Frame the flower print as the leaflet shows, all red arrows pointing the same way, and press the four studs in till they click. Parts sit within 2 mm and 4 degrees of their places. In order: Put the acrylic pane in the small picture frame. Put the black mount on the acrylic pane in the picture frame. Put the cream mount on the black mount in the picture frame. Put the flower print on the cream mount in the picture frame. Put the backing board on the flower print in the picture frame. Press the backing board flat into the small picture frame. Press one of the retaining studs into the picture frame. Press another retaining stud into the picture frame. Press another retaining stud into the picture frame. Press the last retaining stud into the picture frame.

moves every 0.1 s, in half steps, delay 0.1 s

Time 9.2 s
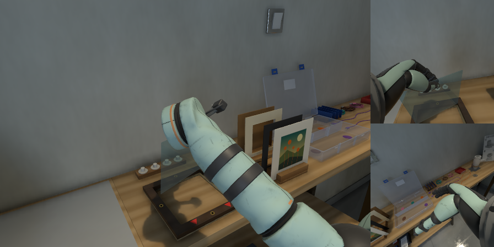C521 R686517400419558513530522593081t513490603i518589604m503590605e781511389 L494561383531575559569525432000t513465605i517455605m504455605e546569300

L500512498
L500510500502502500500
L495506507502516502500
L488500512504528503500
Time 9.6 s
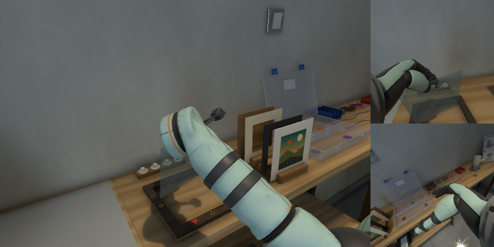C521 R686517400419558513530522593081t513490603i518589604m503590605e781511389 L493565383532574559568526431000t513465605i517455605m504455605e546571300

L486498512507532505500
L489500504511532508500t501490496i500506498m500504498
L502504490514520511500t500497499i500502499m500501499
L512508478516506511500t500501500i500499500m500499500
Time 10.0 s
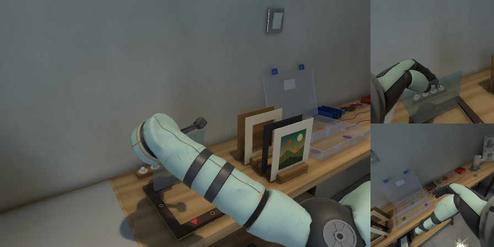C521 R686517400419558513530522593081t513490603i518589604m503590605e781511389 L490565385542572555549533419000t513465605i518454606m504455605e543567311

L515506472513500508500t500501500m500499500
L515506474508500503500
L517510473504500503500i500499500m500499500
L522516469504500503500t499502500i500498500m500498500
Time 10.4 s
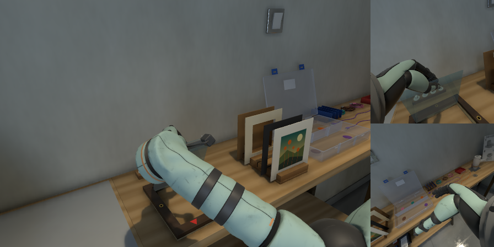C521 R686517400419557513530522593081t513490603i518589604m503590605e781511389 L493567381539570560546542422001t513467605i517453606m504454606e546574307

L524524468506500501500t499509500i500492500m500491500
L522528467508500501500t499504500i500498500m500498500
L522530469506500503500t500507500i500495500m500494500
L519534473t500502500i500499500m500499500
